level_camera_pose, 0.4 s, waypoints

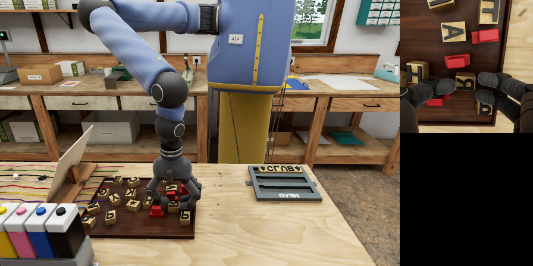R -78 527 576, 0 100 1, 100 0 -6, 32, tips 0 -28 159, 15 27 160, -15 27 160. Base. Camera 554, 0 44 90, 100 0 0
R481632394500600501600500494032t500500500i500500500m500500500 B500500500

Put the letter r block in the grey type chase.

R481632394500600501600500494020t500506500i500495500m500495500
